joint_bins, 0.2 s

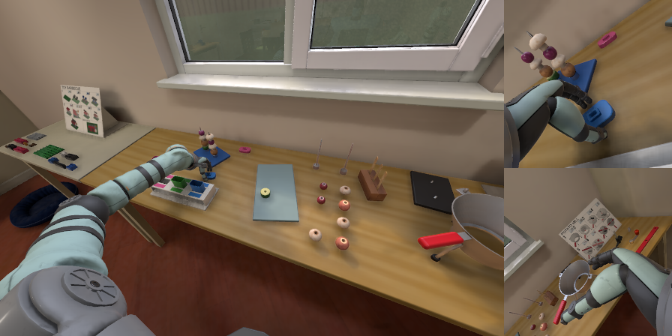R joints -9 49 70 140 -124 98 -111, 339 -405 344, 64 72 -29, 64 -70 -31, 81, tips 13 -10 103, 18 89 104, 3 90 105. L joints 26 70 -20 77 72 -54 51, 550 536 21, 6 -12 -99, -91 -42 0, 48, tips 13 -9 105, 18 -70 105, 4 -70 106. Torso joints 203. Base. Head 29 33. Camera 161 44 561, 62 41 -67, 48 -87 -9

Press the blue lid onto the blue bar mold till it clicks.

128 128 128 128 128 128 128 255 128 128 128 128 128 128 128 128 128 128 126 127 127 126 129 128 154 128 128 128 128 128 128 128 128 128 128 128 128 128 128 128
